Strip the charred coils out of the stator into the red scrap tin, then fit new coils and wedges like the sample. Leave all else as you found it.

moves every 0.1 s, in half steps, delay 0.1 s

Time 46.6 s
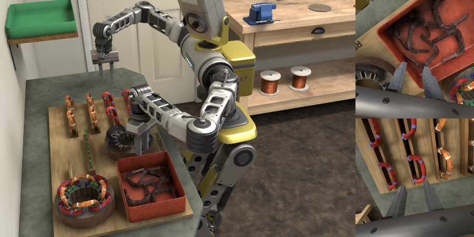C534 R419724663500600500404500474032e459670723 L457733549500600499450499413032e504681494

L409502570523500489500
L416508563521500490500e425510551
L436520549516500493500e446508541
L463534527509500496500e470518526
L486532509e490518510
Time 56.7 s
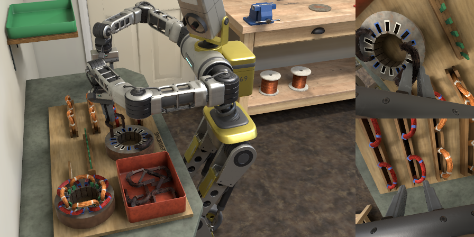C534 R419724663500600500404500474032e459671723 L432730591514599492415517550011e466680535

L548488404e547466408
L553496399e558478406
L556500398
L554500395
L554500395
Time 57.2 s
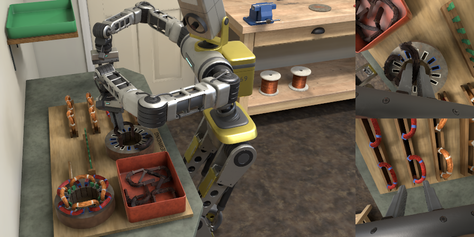C534 R419724663500600500404500474032e459671723 L447728562514599492415516550011e483676509

L552500397
L552502397e592500434
L551510401
L539534425
L525558450
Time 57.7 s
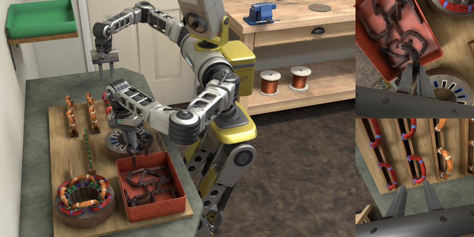C534 R420724663500600500404500474032e459671723 L459729538514599492415516549011e506678493

L511560476
L504548493
L502526500
L500508502500498500500
hold
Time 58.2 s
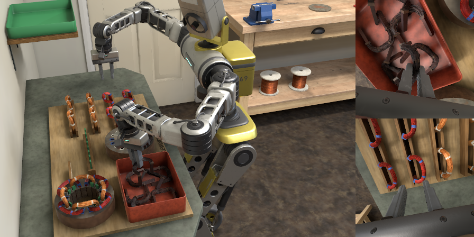C534 R420724663500600500404500474032e459671723 L461741533515599492415517549011e509682492

hold
L500500500500500500521
hold
hold
hold
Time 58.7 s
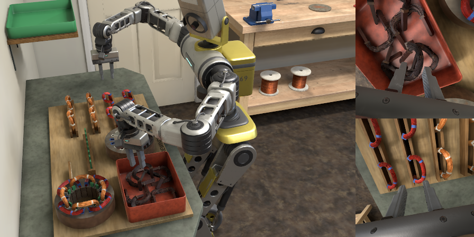C534 R420724663500600500404500474032e459671723 L461741533515599492414517549032e509682492

L500486500
L500462500
L503452521503500505500
L511462560507500514500
L518478596512500521500e491488502
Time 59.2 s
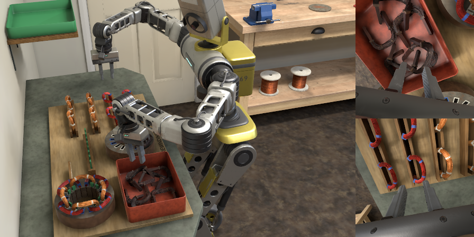C534 R420724663500600500404500474032e459671723 L462734537512599493414514549032e509680492

L521490617515500526500
L522500624516500528500
L523510620517500526500
L518522594514500520500
L511536554508500512500
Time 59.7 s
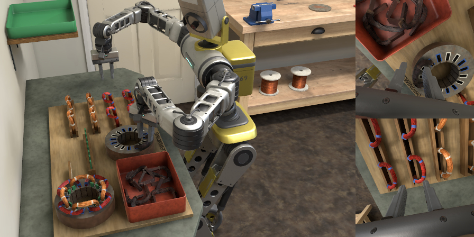C534 R420724663500600500404500474032e459670723 L468733567489599506414487549032e499681497

L505536522
L503518507502502500500
hold
L498500500
hold
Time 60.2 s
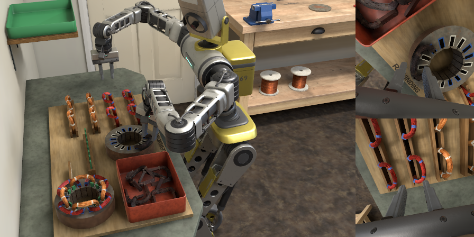C534 R420724663500600500404500474032e459670723 L469739572485599509415483549032e497684498

L498510500
L496524501
L493532503
L493534503e495510503
L496526501
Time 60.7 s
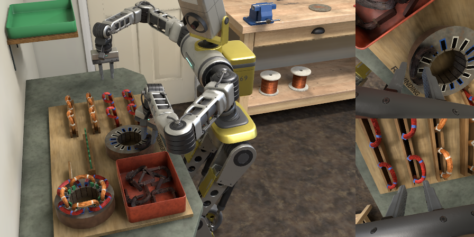C534 R420724663500600500404500474032e459671723 L467744572486599509415483550032e497687498

L498514502
hold
hold
L500500500500498500468
hold
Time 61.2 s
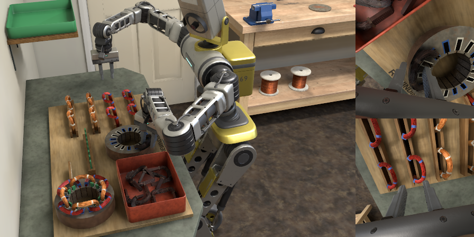C534 R419724663500600500404500474032e459671723 L467747572485599509415483549032e496687499

hold
hold
hold
hold
L500486500
L500470500
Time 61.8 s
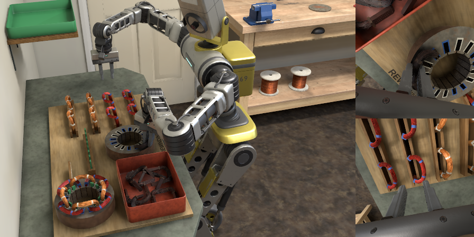C534 R419724663500600500404500474032e459671723 L467745572486599508414483549011e496687499

L500462500
L500460498
L500460498
L501460496
L504454482
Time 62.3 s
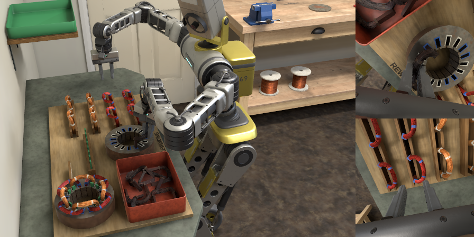C534 R419724663500600500404500474032e459671723 L467734571486599508414483549011e497682498

L508448463
L516464428
R503500497 L523486397
R514506483501500496500 L527498379
R526512467501500494500 L527500377
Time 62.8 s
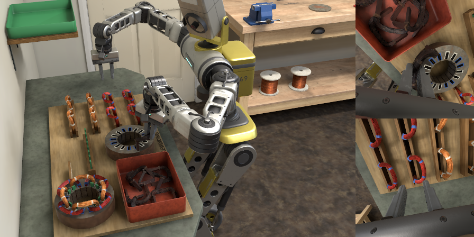C534 R421724662501600500404501474032e458671723 L472728551485599509414483549011e523680488

R542520448502500490500 L527500377
R554526432503500486500 L530500375
R562530422505500485500e455494445 L528500375
R565532418505500485500e454492439 L526506381
R560536425503500486500 L522532402
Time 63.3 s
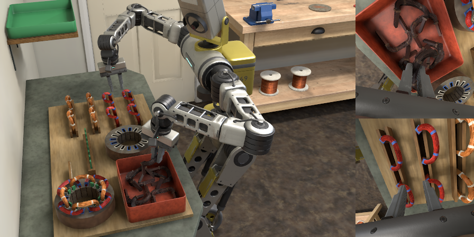C534 R437732641514599504405514474032e448670710 L480729515485599509414483548011e555680489

R551540438503500488500 L516558430
R531542460 L508564465
R514538483499500496500 L502552490
R503524497 L500528500
R500508500
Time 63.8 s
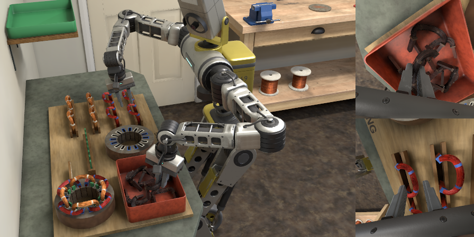C534 R442741634519598505405519474032e442674702 L481741508485599508414483549011e560680491

hold
hold
R502514500 L500500502500500500521
R506530501 L500496502
R508534502 L500480500e504506499
R506530501 L500460500e506506499
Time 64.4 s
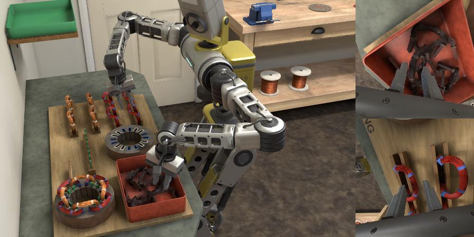C534 R443745634519598505405519474032e442676702 L481741508486599508414483549032e560680491

R504520501 L500438500e504502499
R502510500500500500468 L500426500e494500499
L502428498494500489500
L505442497489500477489
L505476497488500479500
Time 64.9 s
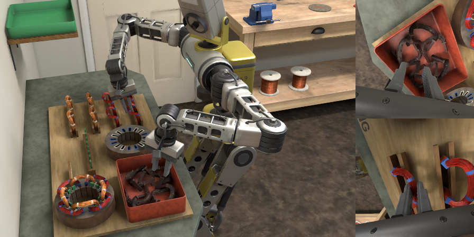C534 R444748634519598505405519474011e442677701 L482722508493600504413492549026e555680489

L505510497491500486500
L502516498
hold
hold
L500500500500500498500
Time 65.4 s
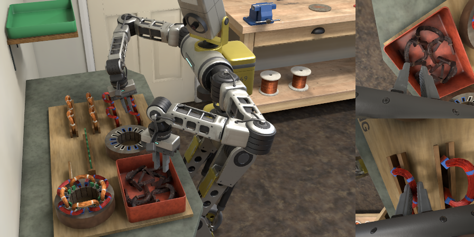C534 R444748634519598505405520474011e442677701 L482724508499600500413499549021e551680489

hold
hold
hold
R500486500
R500470500
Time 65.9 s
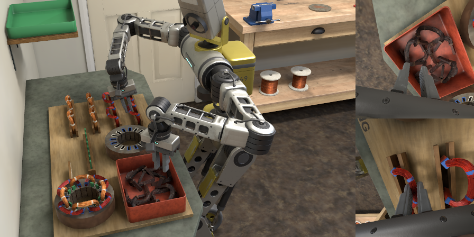C534 R444748634519598505405520474011e442677702 L482724508500600500413500549021e551680489

R500462500
R500464500
R500464500
R501462496
R498452481500494500500
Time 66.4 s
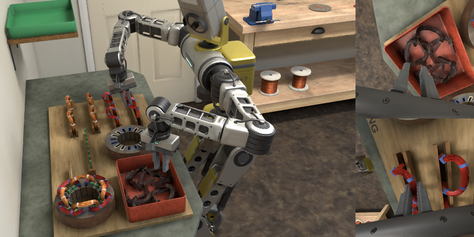C534 R444739634519598505405519474011e443673702 L482724508500600500413500549021e551680489

R497448460502486500500e485468456
R494464425500476500500e473474418
R492486396500468502500e467488388
R491498383500462502500e472498375
R492500381500462502500e483504371
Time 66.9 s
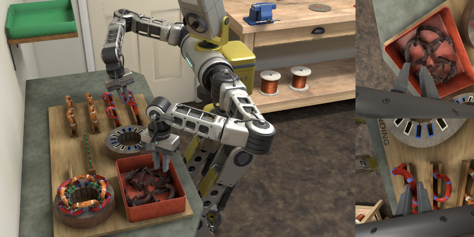C534 R442730613516598510414519452011e436668680 L482724508500600500413500549021e551680488

R492500381498462500500e495506374
R492500381498462500500
R490500381498462502500
R490502381498462502500
R490502387498464502500
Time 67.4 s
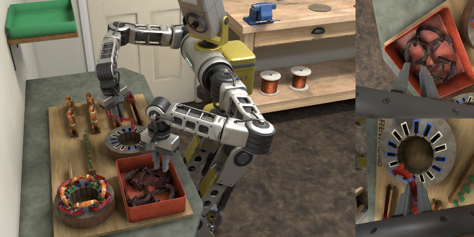C534 R440730581512598514436519426011e439670645 L482724508500600500413500549021e551680489

R490502397498466502500
R492512426498476502500
R495520458500486502500
R496516483500494502500
R497506495
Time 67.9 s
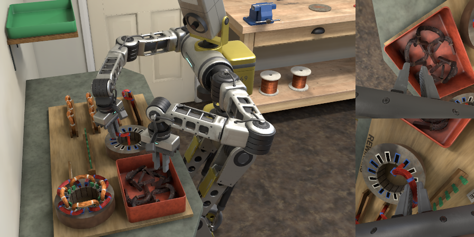C534 R439732565509598515451518415011e449674627 L482724508500600500413500550021e551680489

hold
hold
hold
R502508502
R502516502
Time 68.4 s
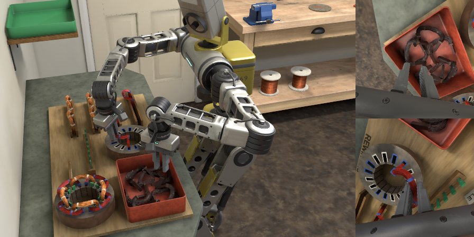C534 R439734565509598515451517415011e448675627 L482724508500600500413500549021e551680489

R502522502
R500524500
R500536500
R500546500
R500542500
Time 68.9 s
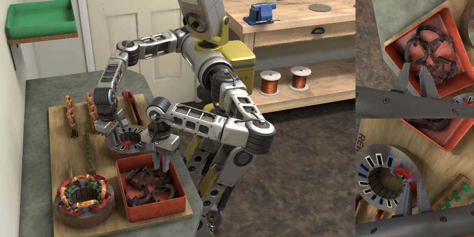C534 R439742565509598515451517415011e448679627 L482724508500600500413500549021e551680489

R500530500
R500516500
hold
hold
R500500500500500500515
hold
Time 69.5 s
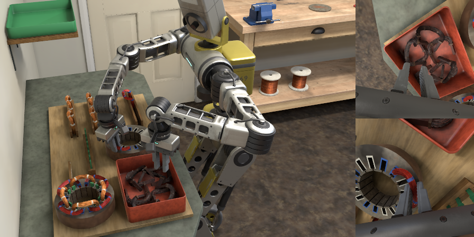C534 R439746565509598515451517415020e448682626 L482724508500600500413500549021e551680489

hold
hold
R500496500
R500474500
R498454508500502500506
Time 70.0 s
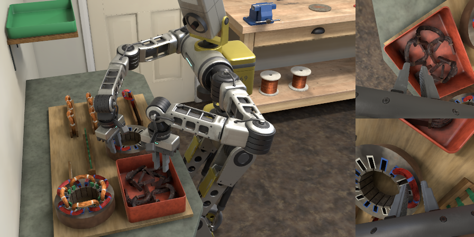C534 R439744565509598515451517415026e448681626 L482724508500600500413500549021e551680489

R489452543500514500500
R476462581500528500500
R468478608500538498500
R468492618500542498500
R467500620502542498500
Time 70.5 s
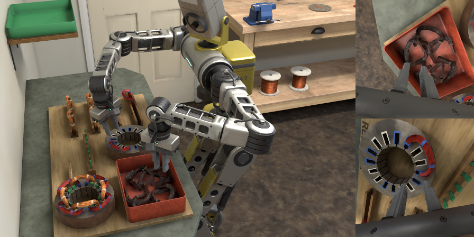C534 R433736586512599512431517430032e438674650 L482724508500600500413500549021e551680489

R467502622502542498500e481490623
R467502622502544498500e492488619
R467500622500544498500 L500500500
R466500615500540498500
R471504604502536498500
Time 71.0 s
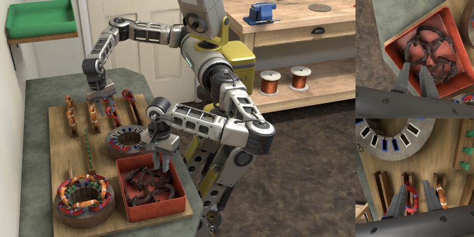C534 R424736618517598506409518462032e436673682 L482724508500600500413500549021e551680489

R480518571502526498500
R489530539502514500500
R495524515
R499508504500502500500
R500500500
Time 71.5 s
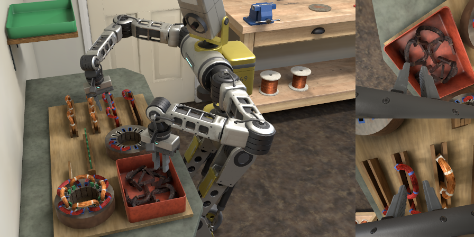C534 R421741628518598505405519474032e438675691 L482724508500600500413500549021e551680489

R500500500
R500502500
R502514500
R504528499
R506534501
R506532501
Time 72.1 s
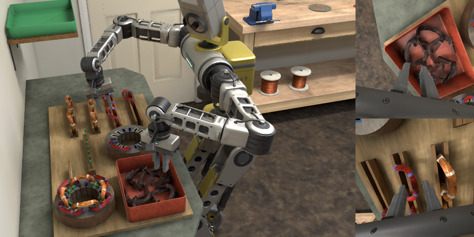C534 R421745628518598505405519474032e438677691 L482724508500600500413500549021e551680489

R504520501
R502510500
hold
hold
R500500500500500500468
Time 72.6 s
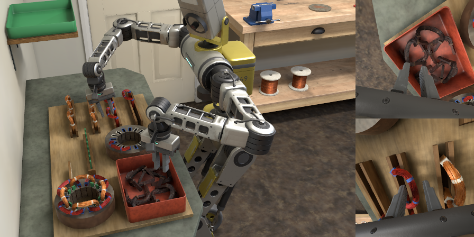C534 R422748629518598505405519474032e438679691 L482724508500600500413500549021e551680489

hold
hold
hold
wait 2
R500484500
R500470500
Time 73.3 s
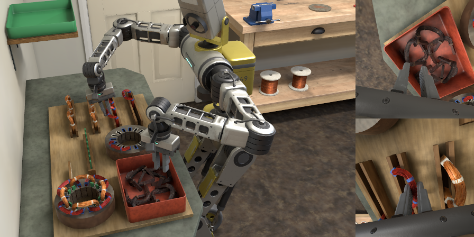C534 R422747629518598505405519474011e438678692 L482724508500600500413500549021e551680489

R500462500
R500460500e502474500
R500460498
R501458494500502500500
R506452473500516500500
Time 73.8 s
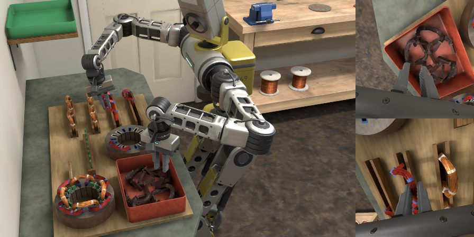C534 R422738628518598505405519475011e439672692 L482724508500600500413500549021e551680489

R512450445500534500500
R521470413500556500500
R528488392500570502500
R529500386502574502500
R526502393500568502500
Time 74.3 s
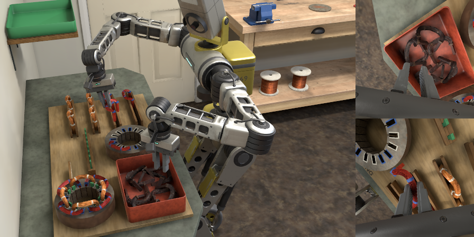C534 R427730608518598497403518518011e436669677 L482724508500600500413500549021e551680489

R517512422500550502500e498496444
R510520455500532500500e500500465
R504516480498516500500
hold
hold
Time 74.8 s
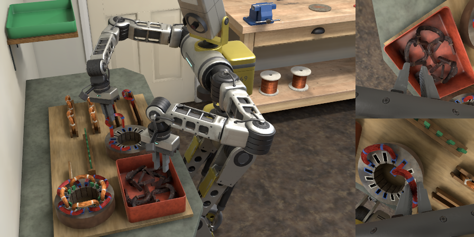C534 R431733593515598491415517549011e436669668 L482724508500600500413500550021e551680489

hold
R500508502
R500516500
R500522500
R500524500
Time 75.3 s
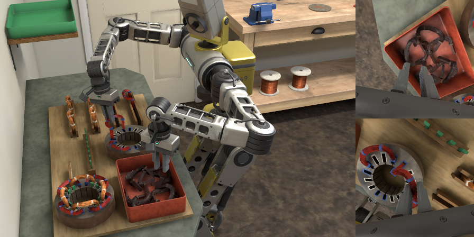C534 R431735593515598491415518549011e435670668 L482724508500600500413500549021e551680489

R500536500
R500546500
R500542500
R500530500
R500514500
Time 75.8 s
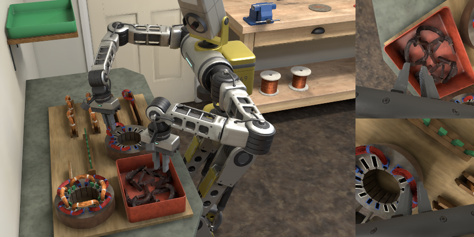C534 R431745593515598491415517549011e435675667 L482724508500600500413500549021e551680489

hold
R500500500
hold
R500500500500498500515
hold
hold
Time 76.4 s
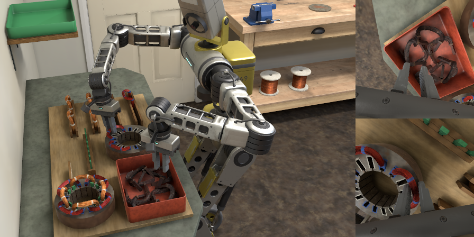C534 R431747593515598491414518548026e435676667 L482724508500600500413500549021e551680489

hold
R500496500
R500478500
R501460506500498500506
R502458537500490500500
R502468572500478500500
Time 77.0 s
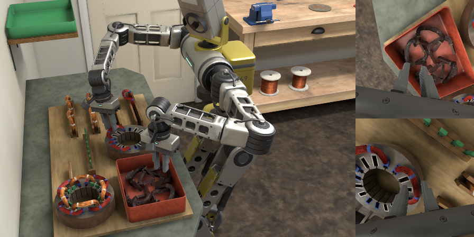C534 R431741595515598492413517547032e435672671 L482724508500600500413500549021e551680489

R503482599500470500500
R504494610500466498500
R505500614500464498500e522494593
R505500616500464498500
R505500616500464498500
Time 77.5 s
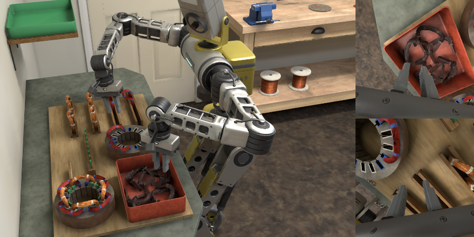C534 R432738625517598496403518517032e440671696 L482724508500600500413500549021e551680489

R505500616502464498500
R505500614502464498500
R505500614500464498500
R505500608500466498500
R503502595502470500500
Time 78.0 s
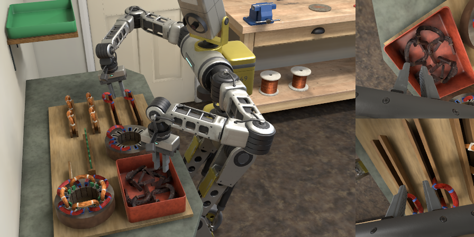C534 R434738656519598502403519484032e454674719 L482724508500600500413500549021e551680489

R501512568502480500500
R500520539500488498500
R500516516500494498500e507498506
hold
hold
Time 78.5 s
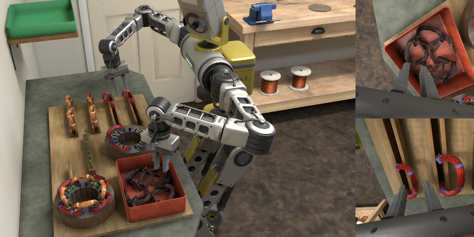C534 R434741666519598505405519474032e460675725 L482724508500600500413500549021e551680489

hold
R502516500
R504532499
R506536499
R506530501
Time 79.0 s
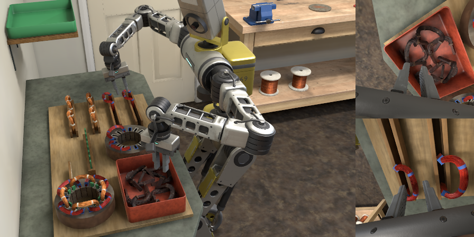C534 R435745666519598505405520474032e459676724 L482724508500600500413500549021e551680489

R504520501
R502508500
hold
R500500500500500500468
hold
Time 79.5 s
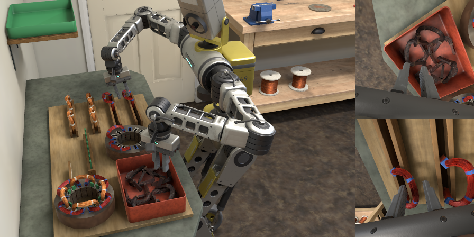C534 R435748666519598505405519474030e459677724 L482724508500600500413500549021e551680489

hold
hold
hold
hold
R500486500
R500472500
